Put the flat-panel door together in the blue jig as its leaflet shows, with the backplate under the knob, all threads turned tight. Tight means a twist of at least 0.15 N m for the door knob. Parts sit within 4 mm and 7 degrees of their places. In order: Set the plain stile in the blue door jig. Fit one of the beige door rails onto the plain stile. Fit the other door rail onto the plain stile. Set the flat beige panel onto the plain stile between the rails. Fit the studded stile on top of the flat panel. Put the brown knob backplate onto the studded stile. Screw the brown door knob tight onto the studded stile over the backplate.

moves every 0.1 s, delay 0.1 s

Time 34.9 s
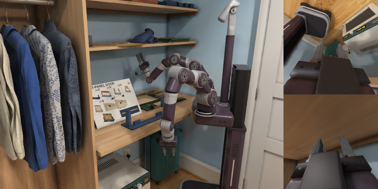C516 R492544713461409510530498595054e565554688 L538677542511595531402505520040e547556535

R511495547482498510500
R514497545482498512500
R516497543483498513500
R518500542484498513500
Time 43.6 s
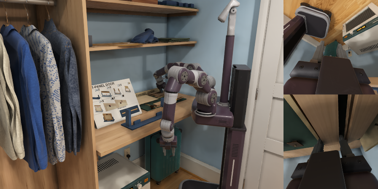C516 R555652789533589531432500574049e577575721 L538677542511595531402505520040e547556535

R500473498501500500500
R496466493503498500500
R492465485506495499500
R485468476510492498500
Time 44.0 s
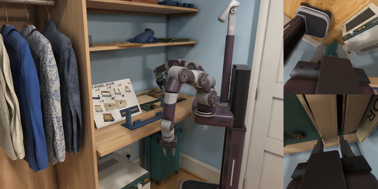C516 R554641787532588535431497572051e578569719 L538677542511595531402505520040e547556535

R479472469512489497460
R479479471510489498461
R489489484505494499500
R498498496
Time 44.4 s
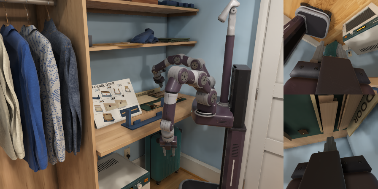C516 R546631775528580552421489560000e577557706 L538677542511595531402505520040e547556535

hold
R501500501500501499540
R500501501501504496540
R499504502502508493536
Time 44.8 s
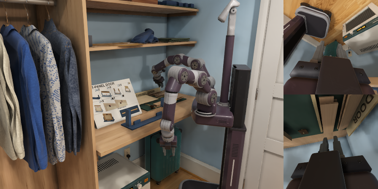C516 R546631776530580552421490561034e577556705 L538677542511595531402505520040e547556535

R498508502502510491500
R497508503503510491500
R496507504503510491500
R497506504503509492500
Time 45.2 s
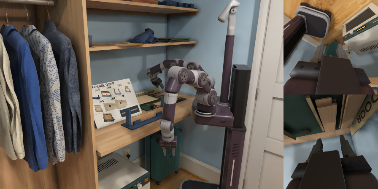C516 R544634777547573549430497571054e569567708 L538677542511595531402505520040e547556535

R499505502502506495500
hold
R502499500500500500500
hold
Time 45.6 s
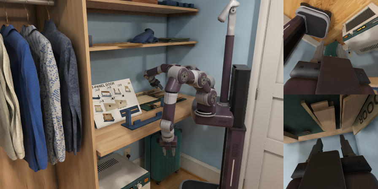C516 R543635777555569547435500576054e564577710 L538677542511595531402505520040e547556535

hold
R501515499
R501529499
R501531499
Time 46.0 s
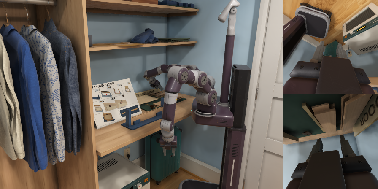C516 R543639777555569546435500576054e564578710 L538677542511595531402505520040e547556535

R501524500
R501520500
R502516499
R502510499
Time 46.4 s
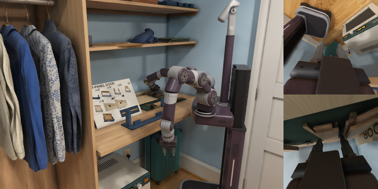C516 R543650777555569546435501576054e563585711 L538677542511595531402505520040e547556535

hold
hold
hold
R501500501500499500460
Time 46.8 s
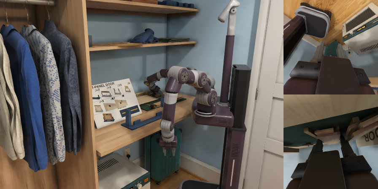C516 R543651777555569547435500576054e563587711 L538677542511595531402505520040e547556535

R501500501500500500460
R501500500501500500490
R501500500501500500490
R501500500500500500490
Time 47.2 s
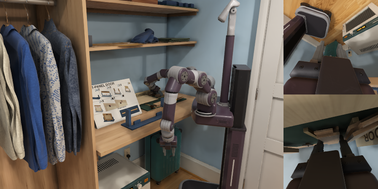C516 R543651777555569547435500576049e563587711 L538677542511595531402505520040e547556535

hold
hold
R501490500
R501479500
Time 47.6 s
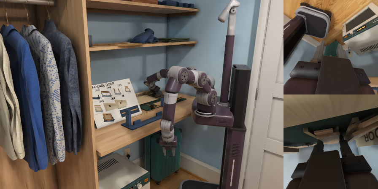C516 R543651777555569547435501576049e563587711 L538677542511595531402505520040e547556535

R501471500
R502473500
R502483500
R501493500
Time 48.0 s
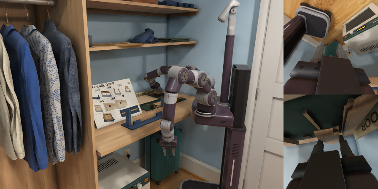C516 R544641777555569547435500576049e564580710 L538677542511595531402505520040e547556535

hold
hold
R504494479498494495500
R507489457495489490500
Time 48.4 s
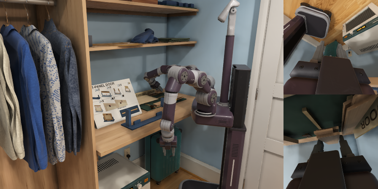C516 R544640776555569547434501575049e564579710 L538677542511595531402505520040e547556535

R509486446495487487500
R511487446495486487500
R513488448496485487500
R515490450496486488500
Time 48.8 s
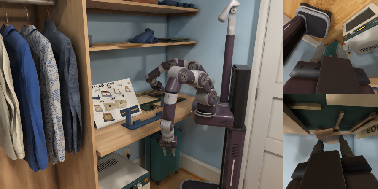C516 R547635755556562555421518559049e566565697 L538677542511595531402505520040e547556535

R515492450496486488500
R515493449497485488500
R513494449497485488500
R511495453496487488500
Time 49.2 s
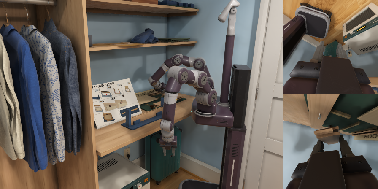C516 R552632733552555565414534539049e570555683 L538677542511595531402505520040e547556535

R507497470497492492500
hold
R502500500
hold
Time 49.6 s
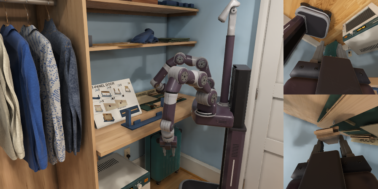C516 R554631723550553568415543530049e572551675 L538677542511594531402505520040e547556535

hold
hold
B500500505
B500500518
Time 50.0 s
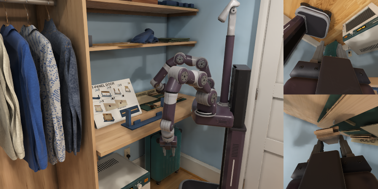C516 R554631723550553568415543530049e572551675 L538677542511595531402505520040e547556535

B499500536
B499499551
B499499561
B499499562
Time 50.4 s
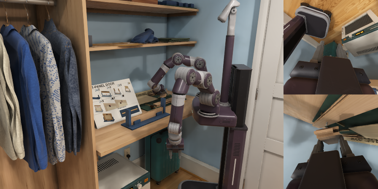C516 R542631714542553574412543520049e567551669 L548677533507595532400505509040e555556528

B498500557
B499500545
B499500527
hold
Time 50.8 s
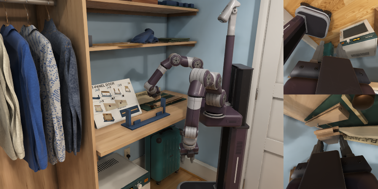C516 R529631700530553579410543506049e560551659 L562677522502594533400505493040e571556518

hold
hold
hold
R501499500
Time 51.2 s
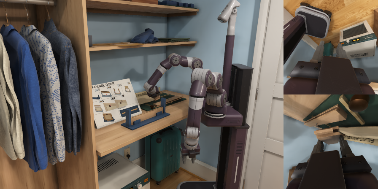C516 R529631700530553579410543505049e559551658 L563677522502595533400505493040e572556517

hold
hold
R500493497499494495500
R500487492498488490500
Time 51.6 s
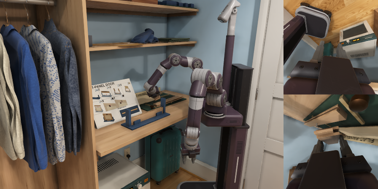C516 R529631700530553580410543505049e559551658 L563677522502595533400505493040e572556517

R500484489498486487500
R500484488499487487500
R500485488499487486500
R499485489499487486500
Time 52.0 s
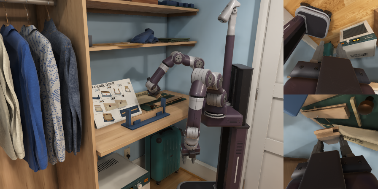C516 R528625695523550583420559486049e562547655 L563677521502595533400505493040e572556517

R499485489500487486500
R499486488500487486500
R500487487500487486500
R500487487500488486500
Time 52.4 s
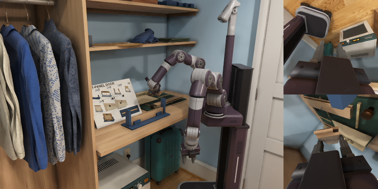C516 R527619689516547587439574471049e565544651 L563677522502595533400505493040e572556517

R500488487500488486500
R499488487500488486500
R499488487501488486500
R499488486501488486500
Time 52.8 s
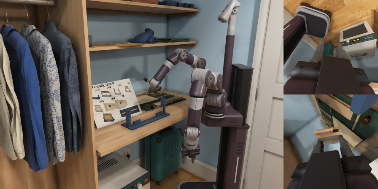C516 R527614683509544589462584462049e568542648 L563677522502595533400505493040e572556517

R499489486501488485500
R499490486501488485500
R499491485501489486500
R499491485500489486500
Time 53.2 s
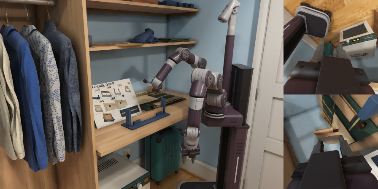C516 R526610676502542591488590459049e571540645 L563677521502595533400505493040e572556517

R499491486501488485500
R499491486501488485500
R498492485501488486500
R497493485501488486500
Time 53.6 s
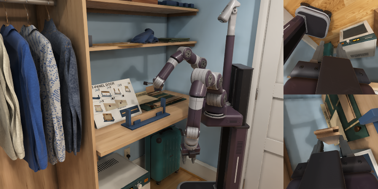C516 R525606670496541591516590460049e573538642 L563677521502595533400505493040e572556517

R497493485501488486500
R497494485501488486500
R496494485501487486500
R495495485501487486500
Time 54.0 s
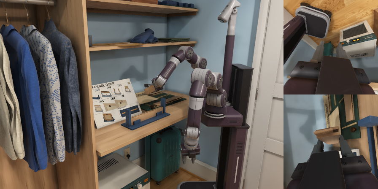C516 R523604662488542590541585466049e575537640 L563677521502595533400505493040e572556517

R495496485501488486500
R494496485501488486500
R493496484501487486500
R493497484500486487500
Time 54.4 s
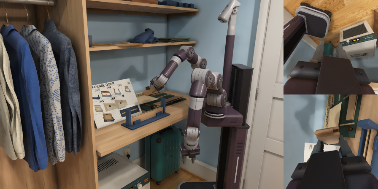C516 R520602655480544588563574477049e576536637 L563677521502595533400505493040e572556517

R492498484500486487500
R492498484501487487500
R492498484502487487500
R491499484502487487500
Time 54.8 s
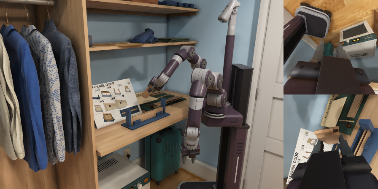C516 R516601648472548584580560492049e577536636 L563677522502595533400505493040e572556517

R491500485501487487500
R491500485501486487500
R491501484502486487500
R490501482502486487500
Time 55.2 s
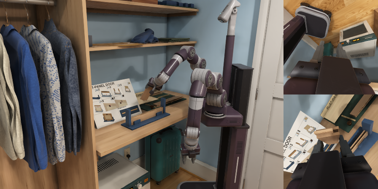C516 R512602641466552579590542511049e577536634 L563677521502595533400505493040e572556517

R488503481501486487500
R487504481501486488500
R486505480500486488500
R485506479500485488500
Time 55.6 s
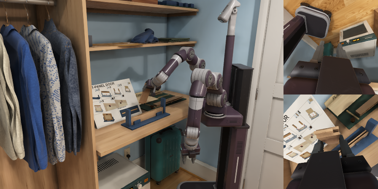C516 R506603632461557572592524530049e575538631 L563677521502595533400505493040e572556517

R483507477500485489500
R482508475500484489500
R480509472499484490500
R478510470498483491500
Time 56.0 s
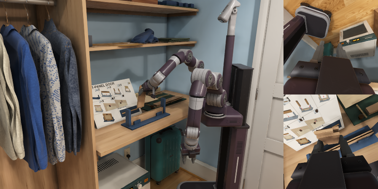C516 R499607622457565563586508550049e572541627 L563677521502595533400505493040e572556517

R475511468498483492500
R475511469497484493500
R484507480498489496500
hold
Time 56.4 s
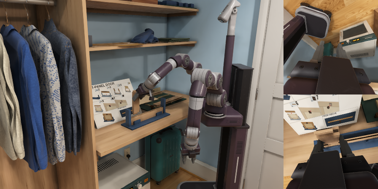C516 R488612609452572551573500568049e566548623 L563677521502595533400505493040e572556517

hold
hold
hold
hold
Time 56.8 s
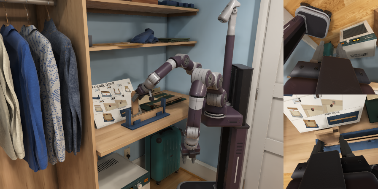C516 R488612608451572550572500570049e566548622 L563677522502595533400505493040e572556517

hold
R501499502
hold
R501499502
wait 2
